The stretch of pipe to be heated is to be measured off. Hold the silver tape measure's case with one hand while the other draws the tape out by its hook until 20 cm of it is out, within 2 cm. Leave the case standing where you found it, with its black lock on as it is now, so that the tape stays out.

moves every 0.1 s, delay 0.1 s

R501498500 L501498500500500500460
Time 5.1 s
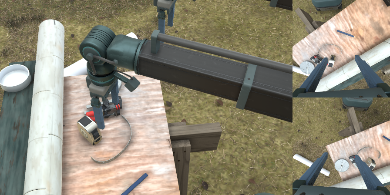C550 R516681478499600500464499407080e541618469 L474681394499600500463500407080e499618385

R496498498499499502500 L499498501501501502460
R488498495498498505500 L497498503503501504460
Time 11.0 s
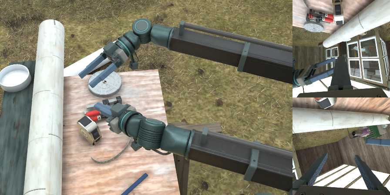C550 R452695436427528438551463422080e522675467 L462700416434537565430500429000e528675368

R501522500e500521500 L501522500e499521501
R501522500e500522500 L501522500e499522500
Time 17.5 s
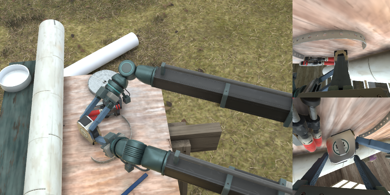C550 R445747432438546436552462423076e509718464 L456755422443559557429500429000e516718378

L499491501503500503500
L499491501
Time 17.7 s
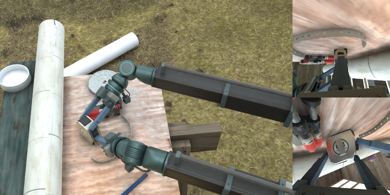C550 R445747432438545436552462423076e509718465 L456754423442556558429500429000e516718378

L499493501502500502500
hold
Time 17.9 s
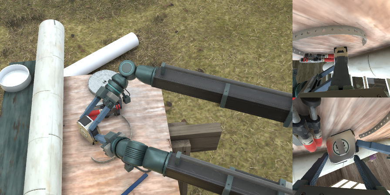C550 R445747432438545436552462423076e509718465 L455752423441554559429500429000e516718377

R501499500
L501496500
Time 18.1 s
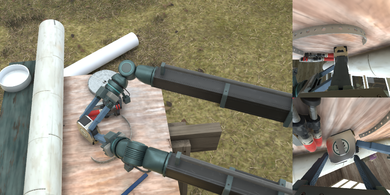C550 R445746432438545436551461423076e509718465 L455752423440554560429500429000e516718377

hold
L501496500500500501540
L502499498499500500500
L504501496499500498500
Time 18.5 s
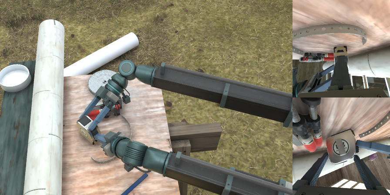C550 R445746432438545436551461424076e509718465 L455752423440554560429500429000e517718377

L506504495498500497500
L506507495496500497500
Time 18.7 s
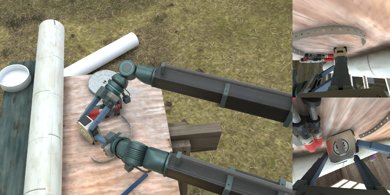C550 R445747432438545436552462423076e509718465 L456753422441555559429500429000e517718377

L505509496495500496500
L503510497495500495500
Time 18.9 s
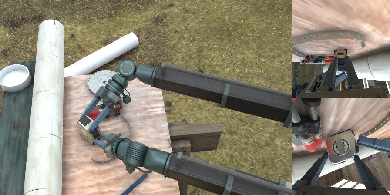C550 R445747432438545436552462423076e509718465 L457755421443559557429500429035e517718377

L501507499496500496500
L499505501497500497500
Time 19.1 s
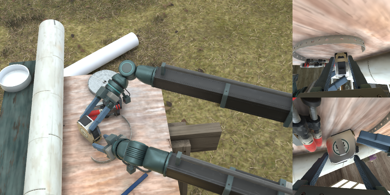C550 R445747432438545436552462423076e509718465 L458757421444562556429500429040e516718377

L497503504498500498500
L496502505
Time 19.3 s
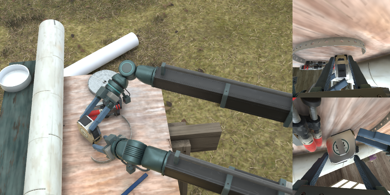C550 R445747432438545436552462423076e509718465 L457758421446564554429500429040e515718378

L497500504499500499500
L498500502
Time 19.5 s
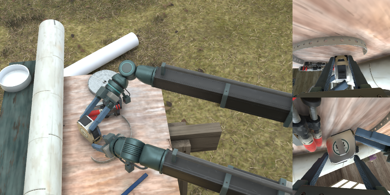C550 R445747432438545436552462423076e509718465 L456759422446565554429500429040e514718380

hold
hold
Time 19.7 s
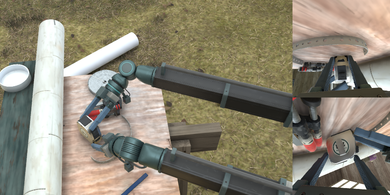C550 R445747432438545436552462423076e509718465 L456760422447566553429500429040e513718380

hold
L499498501500500500460
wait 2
L499497502
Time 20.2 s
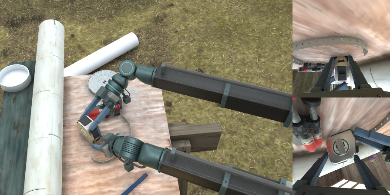C550 R445747432438545436552462423076e509718465 L456760422447566553430500429040e513718381

hold
hold
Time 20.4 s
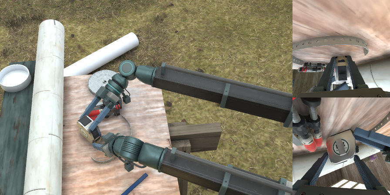C550 R445747432438545436552462423076e509718465 L456760422447566553429500429034e513718381

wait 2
R499499501498500498500 L499495500501500501500
R498498502496500496500 L500494499502500502500
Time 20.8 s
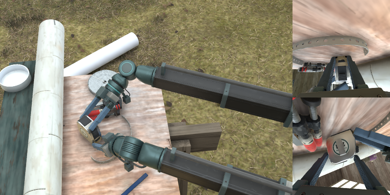C550 R445747432438545436551462423076e509718465 L456760422447566553429500429034e513718381

R497499503495500494500 L501492498502500503500
R497499504494500492500 L503491496503500503500
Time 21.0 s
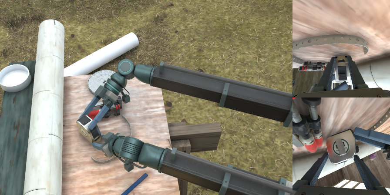C550 R445746433439545434550457425076e507718466 L456759423446565554429500429034e513718380

R497499504494499492500 L506490493503500503500
R496499505496499493500 L509490490503500504500
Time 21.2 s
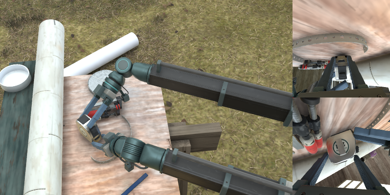C550 R444746433442545431547449428075e505718468 L456757422444562555430500429034e514718380

R497500505498500496500 L515491486503500503500
R497501504501501499497 L520492481503500502500
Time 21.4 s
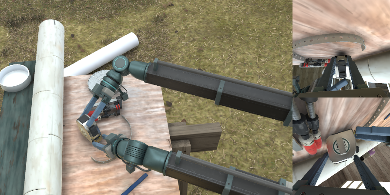C550 R444746434445544429546444430074e502718470 L458756420442560556430499429034e517718378

R499501501502501501500 L523494477
R500501501504501503500 L525496475502500500500
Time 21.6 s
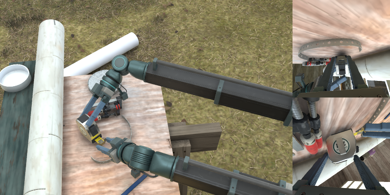C550 R444746434446544429546445430074e502718470 L462754416441558557430499429033e521718373

R500501500504501503500 L529498472
R501501500504501503500 L531500470
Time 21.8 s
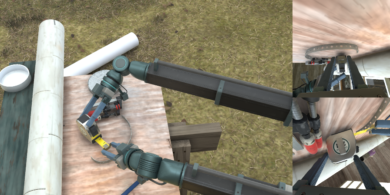C550 R444746433444544430547447429074e503718470 L467753410441556558430499429033e527718368

R501501500504502503500 L531501470
R500501501504502503500 L528500472
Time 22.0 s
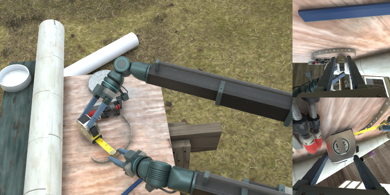C550 R444746433443544431549451428074e504718468 L475753402441556558430500429033e537718359

R500500501 L526501475
R500500501503502501500 L523502479
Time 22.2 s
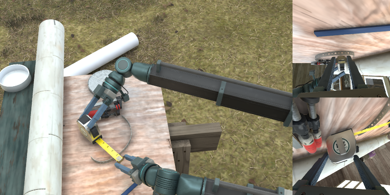C550 R445746433442544432549452427074e505718468 L480753398441556558430500429033e540718357

R500501501503502502500 L518504483498500498500
R501501501504502503500 L515507486496501497500
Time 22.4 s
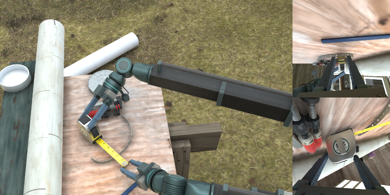C550 R445746432441544432550454427074e505718467 L484754393441557558430500429033e545718353

R501501500505502503500 L512510488495501495500
R501501500505502503500 L509511491495500495500
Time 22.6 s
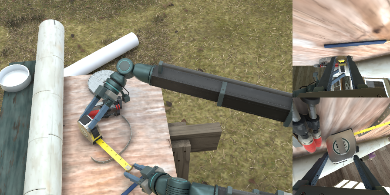C550 R445746432440544433551457426074e507718467 L487756390443560556430500429033e547718351

R500501500504502503500 L507509493496500495500
R500501501503502502500 L505507495497500496500
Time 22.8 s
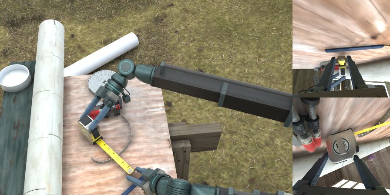C550 R446746432439545434552461424074e508718465 L489758389445564554430500429033e548718350

L503504497
L501501500499500499500
